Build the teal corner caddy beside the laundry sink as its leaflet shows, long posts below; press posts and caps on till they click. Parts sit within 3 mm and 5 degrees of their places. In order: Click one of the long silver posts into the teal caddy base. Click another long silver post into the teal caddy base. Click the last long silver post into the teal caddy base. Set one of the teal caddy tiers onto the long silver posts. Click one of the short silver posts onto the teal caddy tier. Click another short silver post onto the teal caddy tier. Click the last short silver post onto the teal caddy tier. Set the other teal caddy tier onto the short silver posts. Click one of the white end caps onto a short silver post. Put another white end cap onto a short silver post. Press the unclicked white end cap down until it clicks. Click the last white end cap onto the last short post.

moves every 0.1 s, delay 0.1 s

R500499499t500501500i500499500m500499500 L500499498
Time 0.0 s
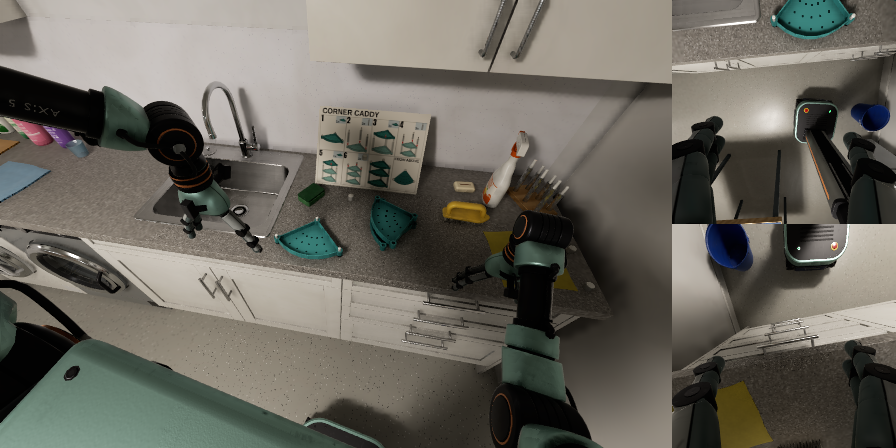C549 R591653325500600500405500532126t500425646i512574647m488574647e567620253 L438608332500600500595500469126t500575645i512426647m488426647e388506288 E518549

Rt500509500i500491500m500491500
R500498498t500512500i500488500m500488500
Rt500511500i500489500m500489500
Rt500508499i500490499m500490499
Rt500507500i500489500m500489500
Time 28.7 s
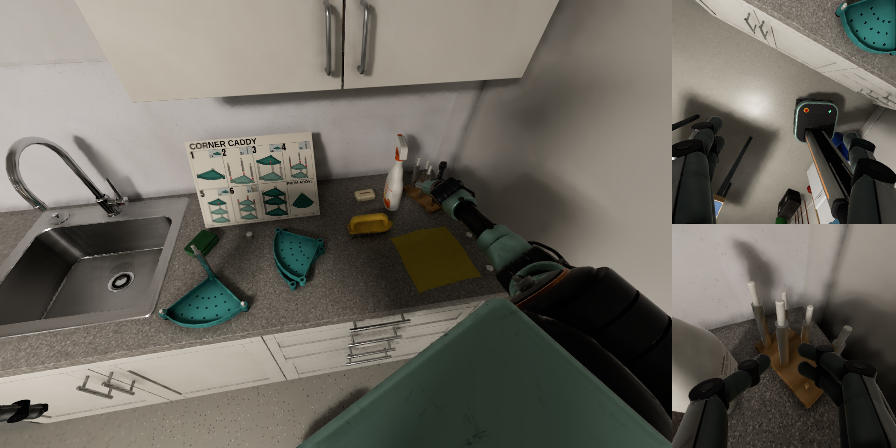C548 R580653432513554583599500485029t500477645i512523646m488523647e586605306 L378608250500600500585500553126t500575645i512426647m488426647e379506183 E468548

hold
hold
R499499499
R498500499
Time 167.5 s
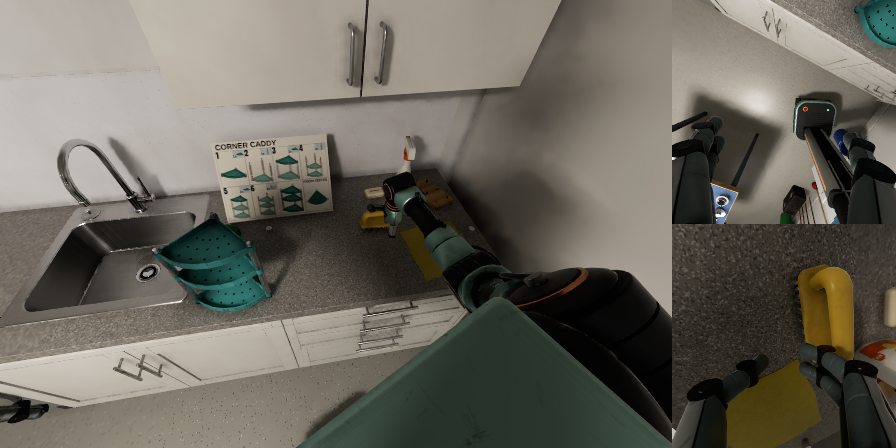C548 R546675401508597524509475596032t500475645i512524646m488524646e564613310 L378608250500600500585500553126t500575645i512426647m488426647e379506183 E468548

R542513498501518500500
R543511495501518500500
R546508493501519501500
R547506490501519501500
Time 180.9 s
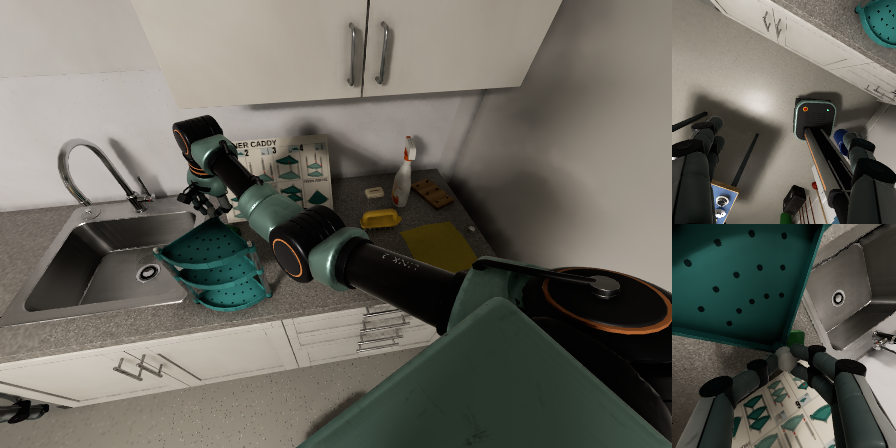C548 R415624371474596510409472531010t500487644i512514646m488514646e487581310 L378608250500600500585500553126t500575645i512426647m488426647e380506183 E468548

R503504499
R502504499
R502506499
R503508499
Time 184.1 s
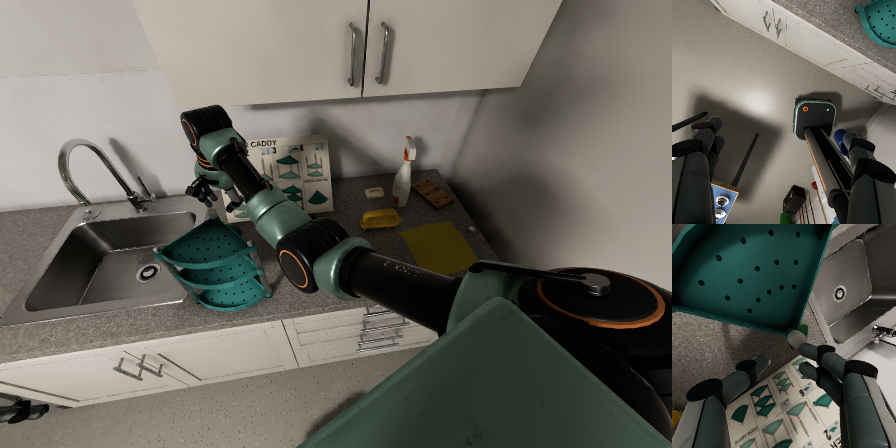C548 R424618371476596513409473531032t500475645i512524646m488524646e489587308 L378608250500600500585500553126t500575645i512426647m488426647e380506183 E468548

R552510508502501496500
R550513508502501497500
R549514508502501497500
R549515507501502497500
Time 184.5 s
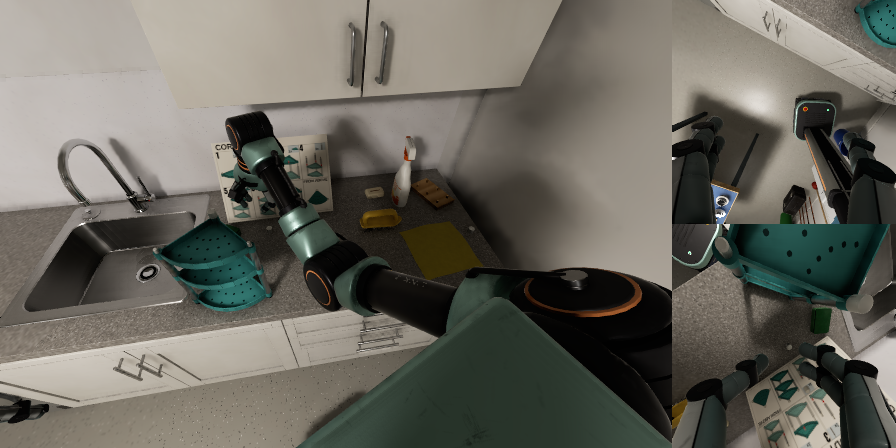C548 R445623375480596517408475532032t500475645i512524646m488524646e498600307 L378608250500600500585500553126t500575645i512426647m488426647e380506183 E468548

R550516507501502497500
R549517507502501497500
R549517506
R550518505501501498500
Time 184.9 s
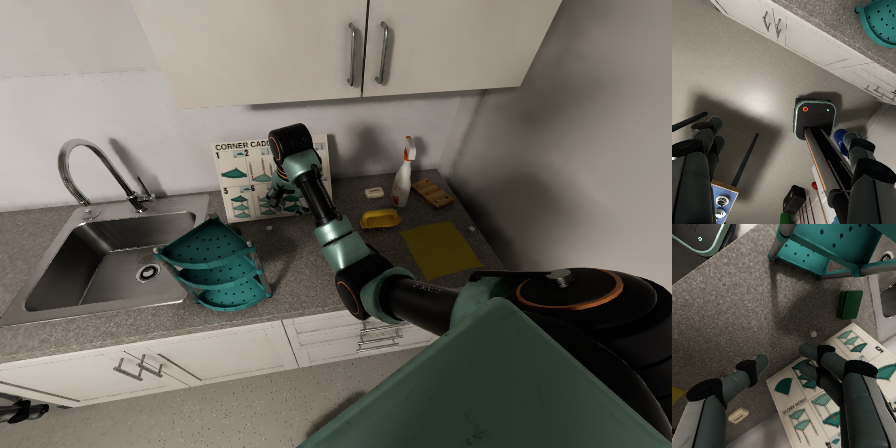C548 R467630378484597520408478533032t500475645i512524646m488524646e512610307 L378608250500600500585500553126t500575645i512426647m488426647e380506183 E468548

R549518506502501497500
R548518505502501497500
R548518505501501498500
R548518505501501498500
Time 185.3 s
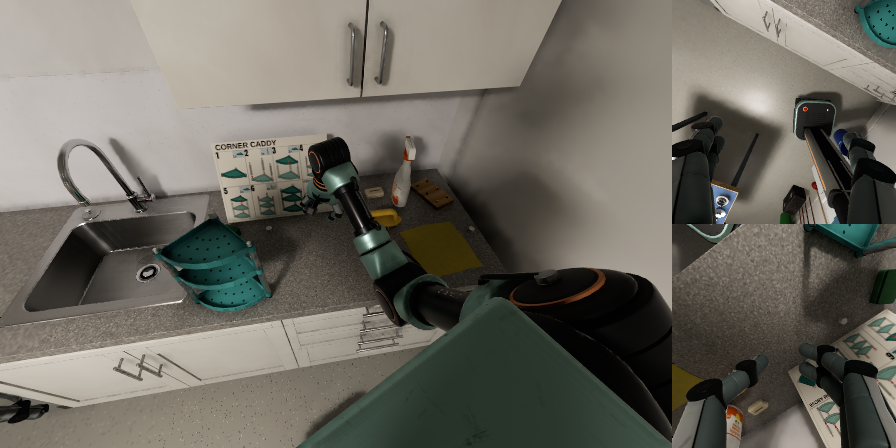C548 R488639381488597522408481534032t500475645i512524646m488524646e530617307 L378608250500600500585500553126t500575645i512426647m488426647e379506183 E468548

R548518505502502497500
R548518506502502497500
R548518506501501497500
R548518507501501497500
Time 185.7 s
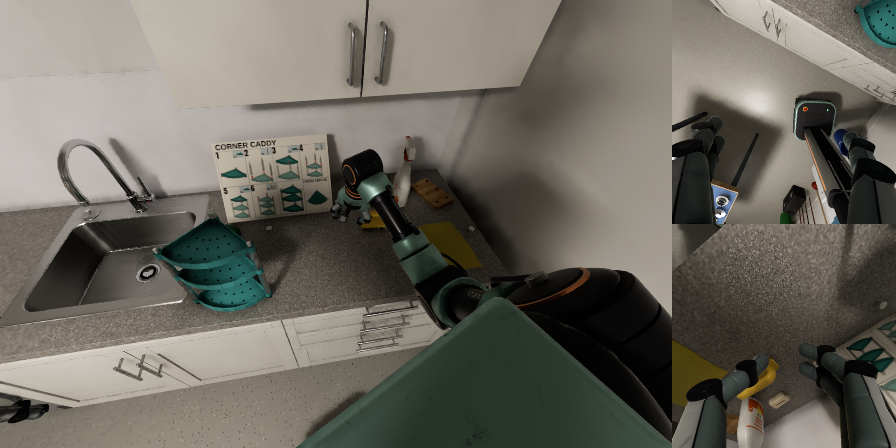C548 R509647384493597525408484535032t500475645i512524646m488524646e550619306 L378608250500600500585500553126t500575645i512426647m488426647e379506183 E468548

R549518507502502497500
R549517507502502496500
R547516507502501496500
R543514507502501496500
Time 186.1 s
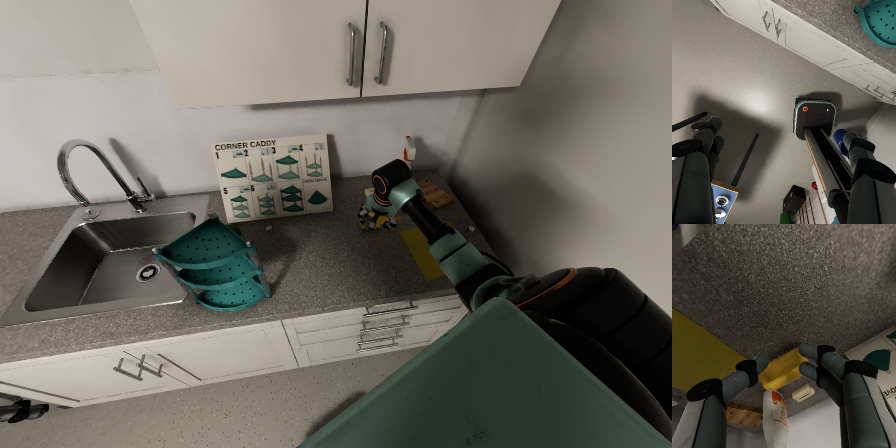C548 R530655387499596527408488537032t500475645i512524646m488524646e569616305 L378608250500600500585500553126t500575645i512426647m488426647e379506183 E468548

R535511505501501497500
R528509503501501498500
R517505502501501498500
R508501500
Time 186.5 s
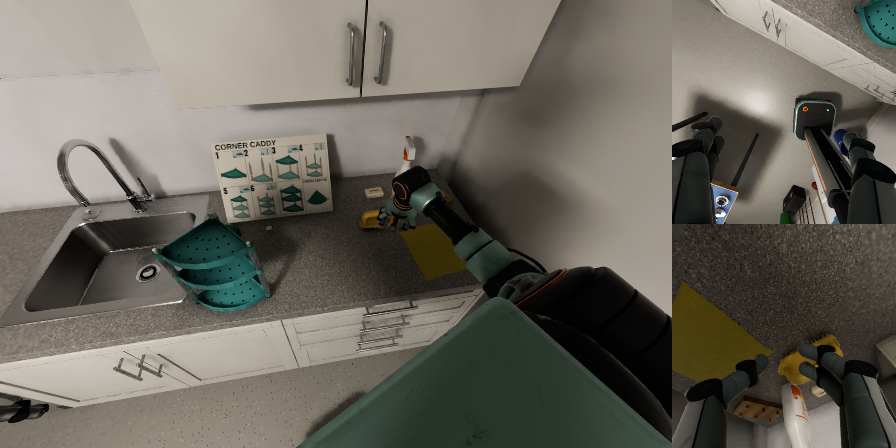C548 R544660390503596529408491538032t500475645i512524646m488524646e581611303 L378608250500600500585500553126t500575645i512426647m488426647e379506183 E468548

hold
R500499499
hold
B502496498
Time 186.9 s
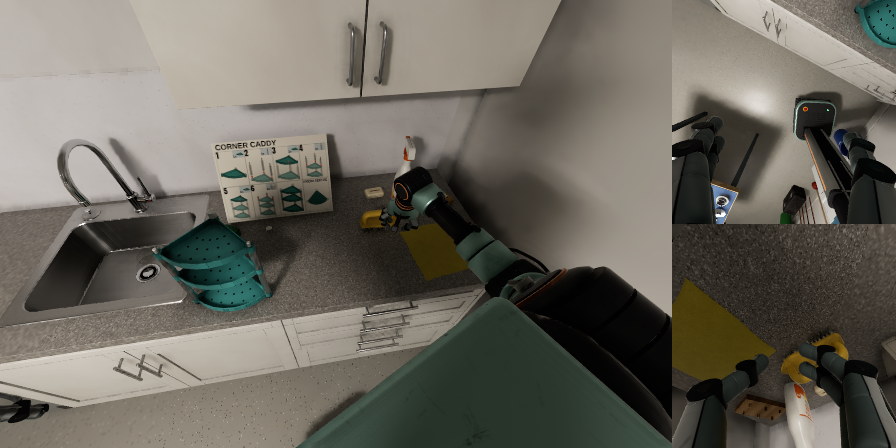C548 R545661390504596529408492538032t500475645i512524646m488524646e582610303 L378608250500600500585500553126t500575645i512426647m488426647e379506183 E468548

B506485492
B512471485
B515462481
B515463482
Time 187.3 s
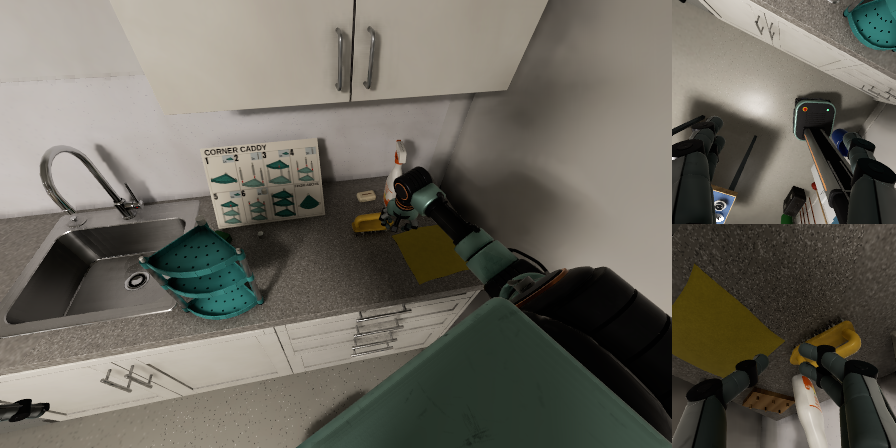C548 R546659391504595530408492538032t500475645i512524646m488524646e582611305 L379609251501600501585499553126t500575645i512426647m488426647e381506184 E468548

B511473487
B505488494
hold
R491488486502500499500
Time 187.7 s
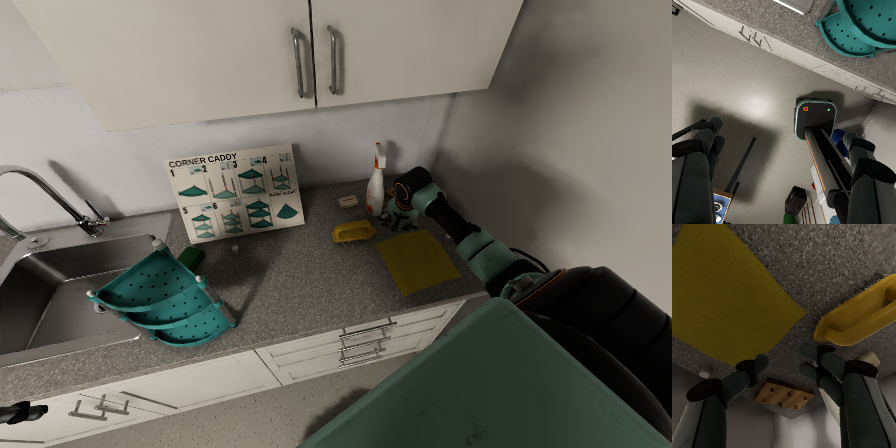C549 R543662387503596528408491538032t500475645i512524646m488524646e578610298 L377607248499600498585502553126t500575645i512426647m488426647e375506178 E468548

hold
hold
hold
hold
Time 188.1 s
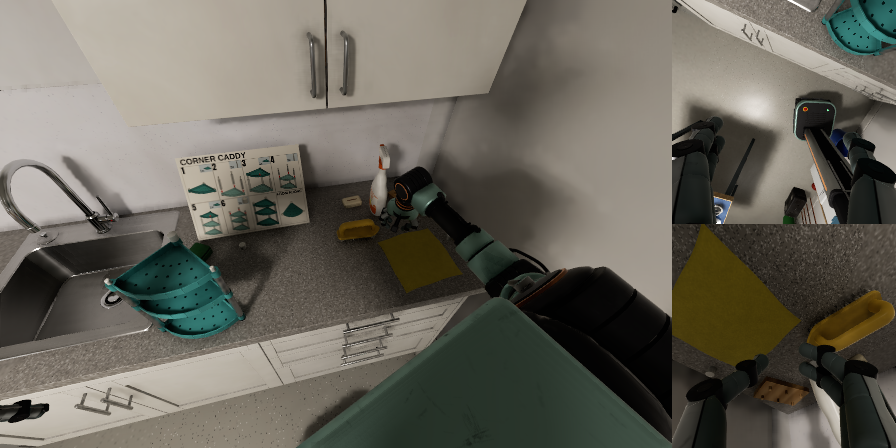C548 R546659391504595530408492538032t500475645i512524646m488524646e583610306 L378609251501600500585499553126t500575645i512426647m488426647e381506186 E468548

hold
hold
hold
R508499497
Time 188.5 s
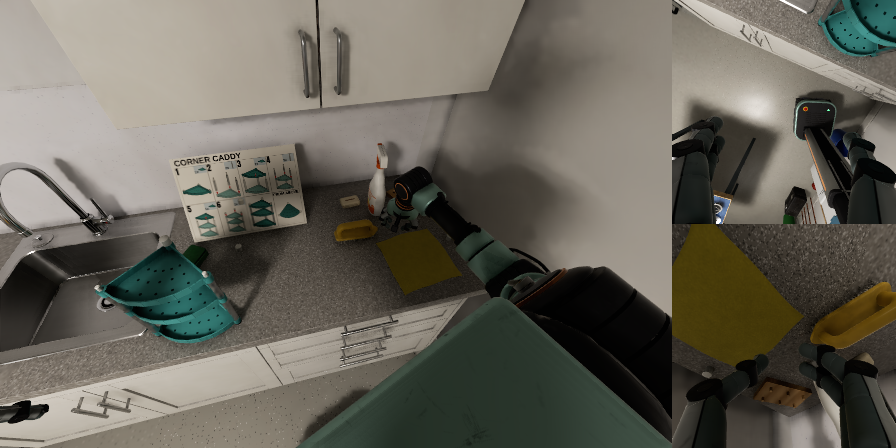C548 R545661389503596529408492538032t500475645i512524646m488524646e581610302 L378608249500600499585501553126t500575645i512426647m488426647e379506182 E468548

R522505502501500499500
R534510505501501498500
R541512506501501498500
R545514505502502497500
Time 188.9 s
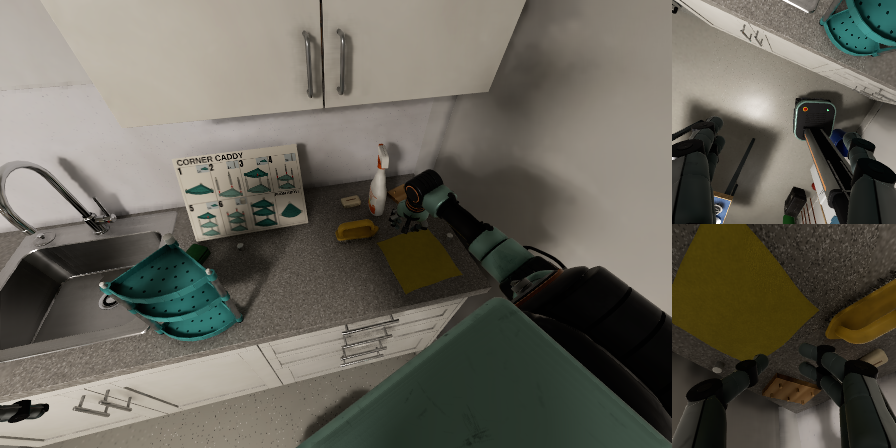C548 R556663391506595530408493539032t500475645i512524646m488524646e587607303 L378608250500600500585500553126t500575645i512426647m488426647e379506183 E468548

R545513504503502496500
R546510503503501496500
R546508502502501496500
R546509502502502497500
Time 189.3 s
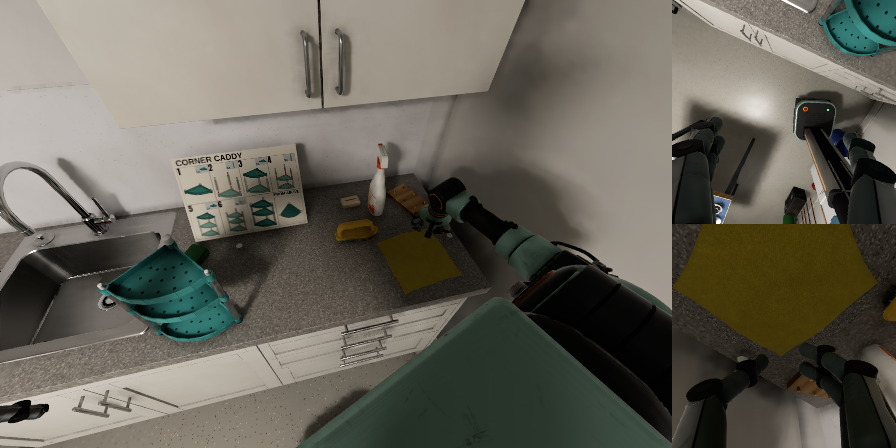C548 R576669394512594533409497541032t500475645i512524646m488524646e595600301 L378608250500600500585500553126t500575645i512426647m488426647e379506183 E468548

R547510504502501498500
R542511504502501498500
R537513505
R523515505501500498500
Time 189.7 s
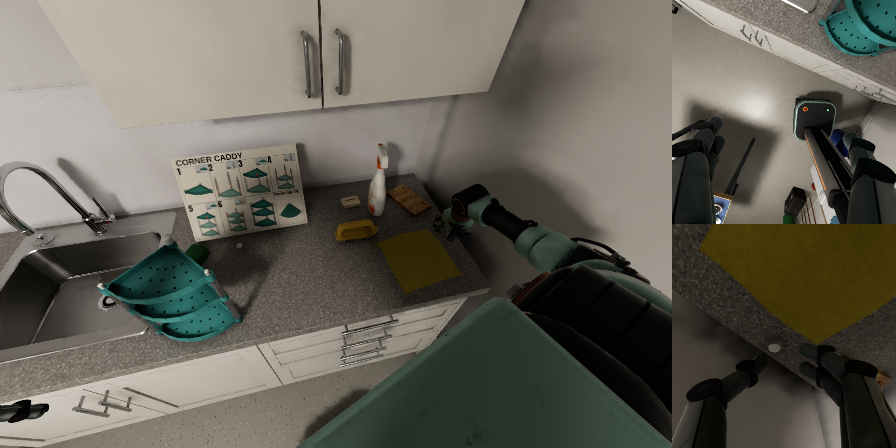C548 R595674396515592535410499543032t500475645i512524646m488524646e600595300 L378608250500600500585500553126t500575645i512426647m488426647e379506183 E468548

R510515505
R502509503
hold
hold
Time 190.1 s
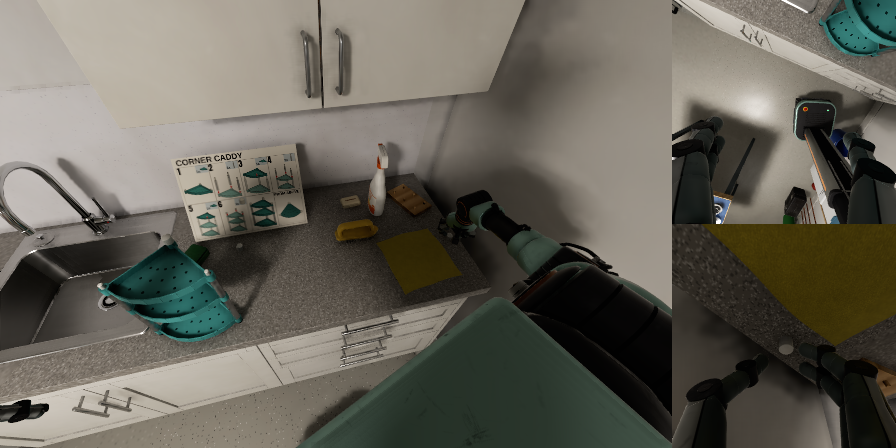C548 R600680398516592536409500542032t500475645i512524646m488524646e595599302 L378608250500600500585500553126t500575645i512426647m488426647e379506183 E468548

hold
hold
hold
R499499499
R498499499
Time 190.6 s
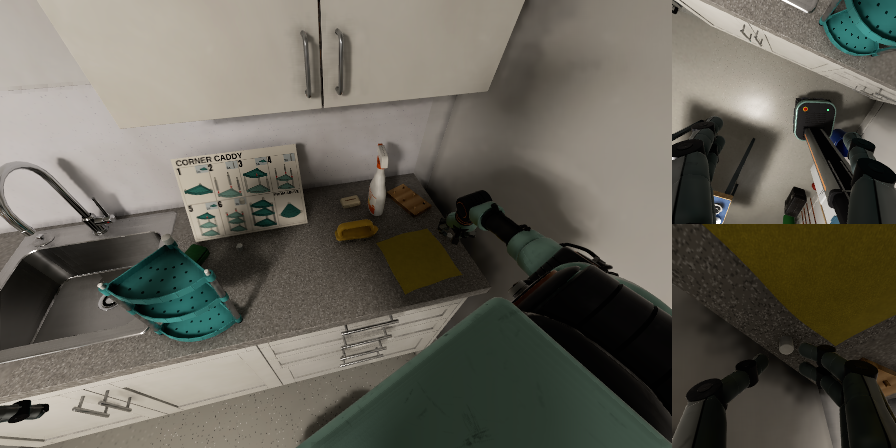C548 R600680398517592536409500542032t500475645i512524646m488524646e595599302 L378608250500600500585500553126t500575645i512426647m488426647e379506183 E468548

hold
R499499498
hold
hold
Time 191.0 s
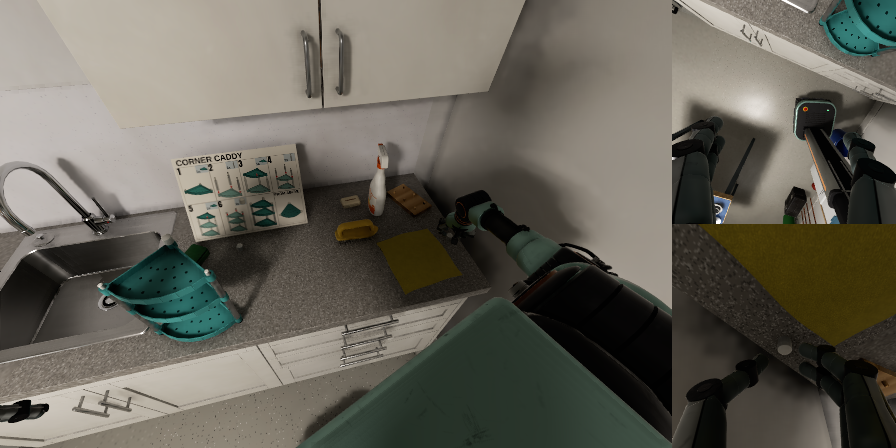C548 R599680398517592536409500542032t500475645i512524646m488524646e595600302 L378608250500600500585500553126t500575645i512426647m488426647e379506183 E468548

R503504502
R505511506500501500500
R505516508
R504518508
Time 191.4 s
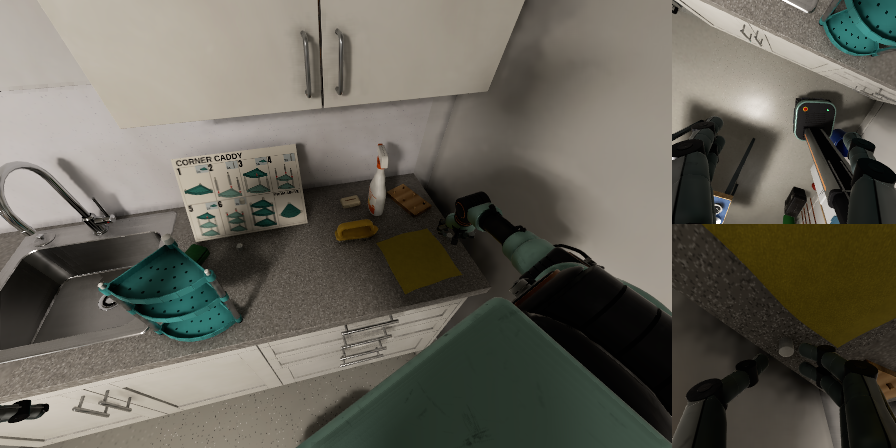C548 R600683399517592536410500543032t500475645i512524646m488524646e592602304 L378608250500600500585500553126t500575645i512426647m488426647e379506184 E468548

R503516506
R503511504
R502505501
R500501499500500500500
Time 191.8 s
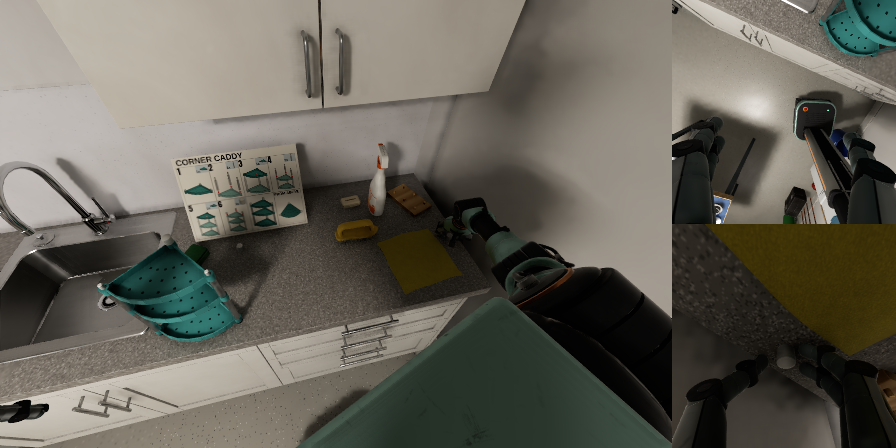C548 R602690402517592535410500543032t500475645i512524646m488524646e583604309 L378608250500600500585500553126t500575645i512426647m488426647e379506183 E468548

hold
hold
hold
hold
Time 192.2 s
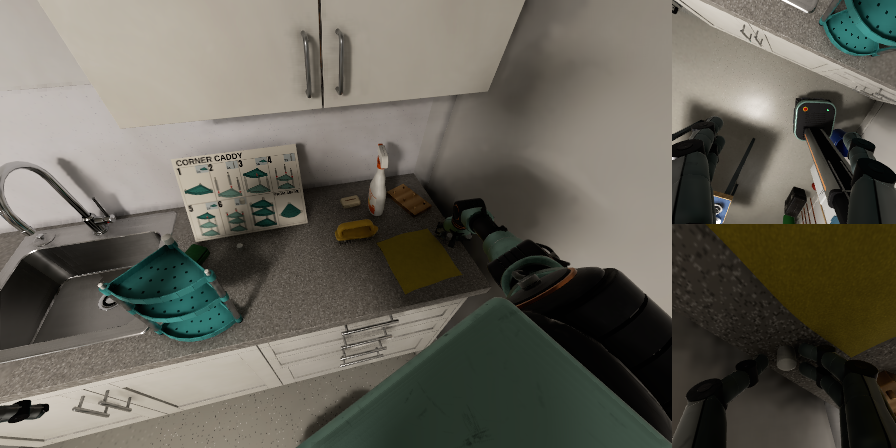C548 R602690403517592535410500543032t500475645i512524646m488524646e582604310 L378608250500600500585500553126t500575645i512426647m488426647e379506183 E468548

Rt500504500i500496500m500496500
hold
Rt500505500
Rt500504500i500496500m500496500
Rt500504500i500496500m500496500
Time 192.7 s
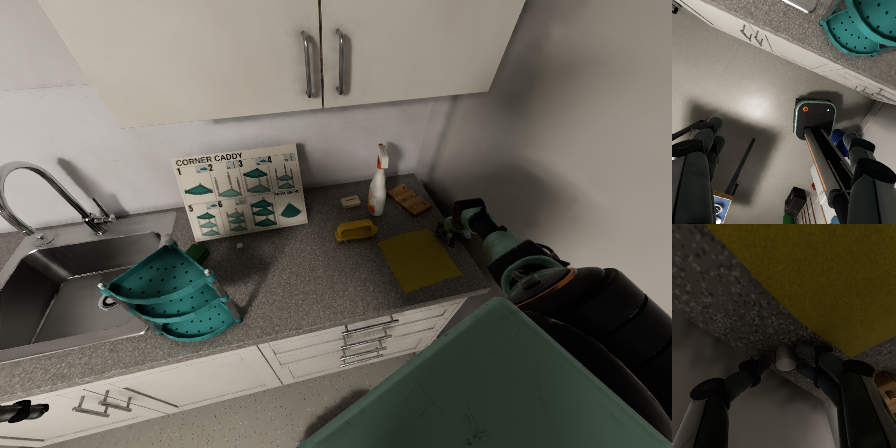C548 R602690403517592535410500543024t500479645i512521646m488520646e582604310 L378608250500600500585500553126t500575645i512426647m488426647e379506183 E468548

Rt500504500m500496500
Rt500504500i500496500m500496500
Rt500504500i500496500m500496500
Rt500499500m500501500
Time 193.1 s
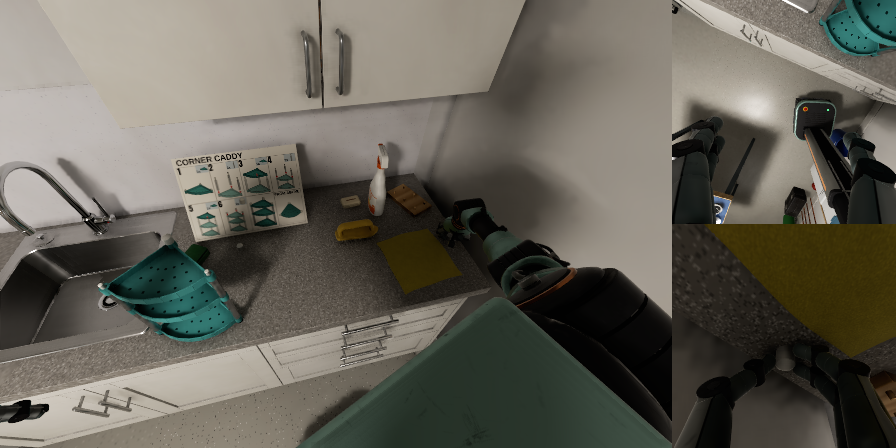C548 R602690403517592535410500543016t500483645i512517646m488517647e582604310 L378608250500600500585500553126t500575645i512426647m488426647e379506183 E468548

Rt500499500i500496500m500501500
Ri500496501
hold
Ri500496500
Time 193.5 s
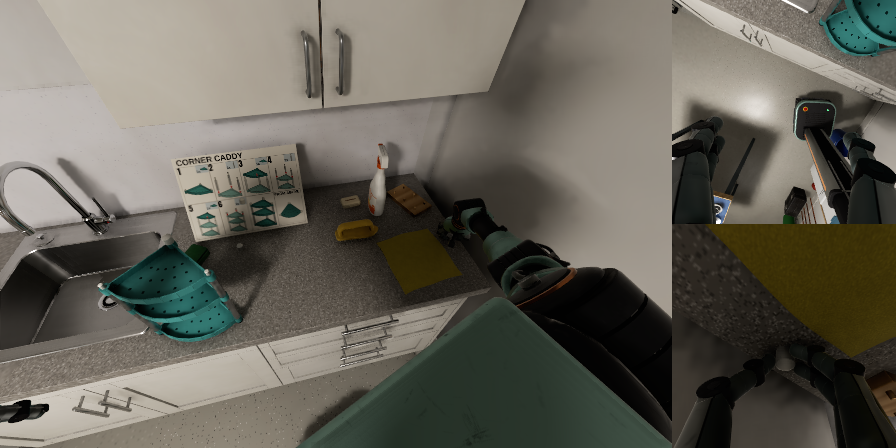C548 R602690403517592535410500543016t500482646i512514647m488518647e582604310 L378608250500600500585500553126t500575645i512426647m488426647e379506183 E468548

Ri500494500
hold
Rt500505498i500496498m500497499
Rt500516493i500490495m500488496
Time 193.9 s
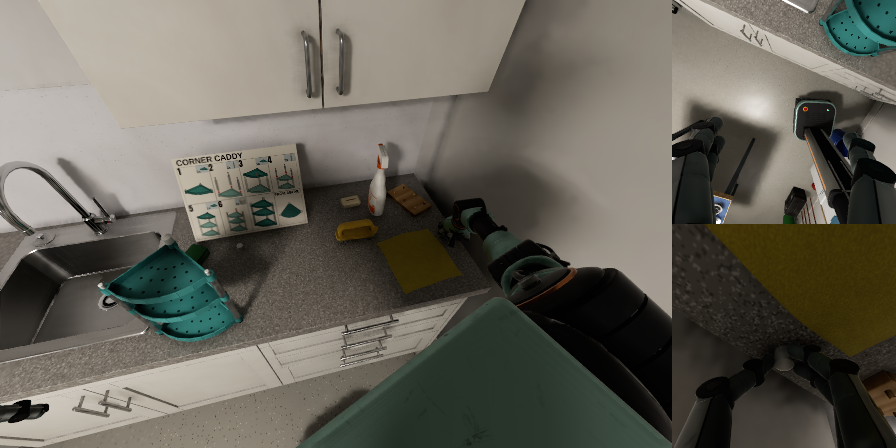C548 R602690403517592535410500543015t500481646i512511647m488518647e583604310 L378608250500600500585500553126t500575645i512426647m488426647e379506184 E468548

Rt500526487i500482490m500481492
Ri500481491m500481492
Rt500523488i500480490
Rt500523488i500479490m500479491
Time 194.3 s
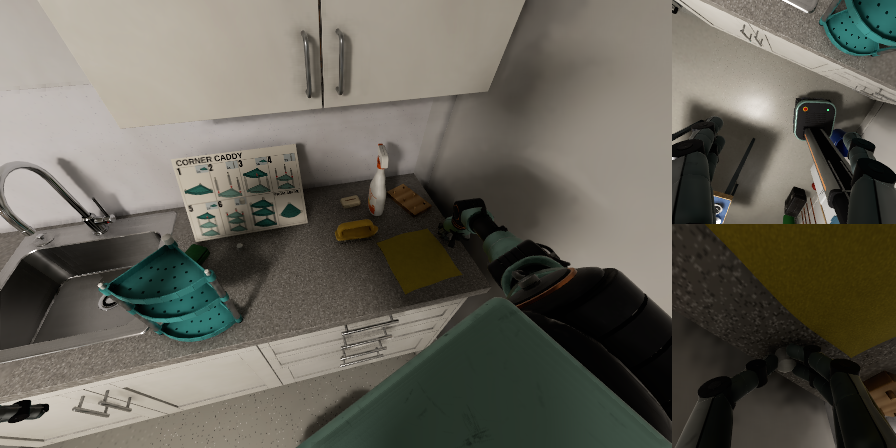C548 R602690403517592535410500543010t500486644i512510646m488516646e582604310 L378608250500600500585500553126t500575645i512426647m488426647e379506184 E468548

hold
hold
R499489499500499500500
R494479498500498500500
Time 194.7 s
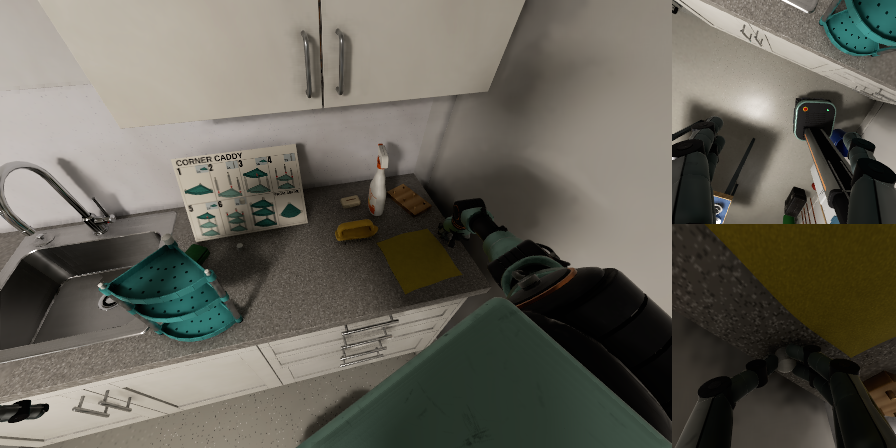C548 R602690403517592535410500543009t500486644i512510646m488516646e583604310 L378608250500600500585500553126t500575645i512426647m488426647e379506184 E468548

R481476495500496500500t500518492i500484492m500483493
R468477493500493500500t500515494i500486493m500485494
R459480491499492500500t500517493i500485493m500484494
R455483490499492501500t500520491i500483492m500482493
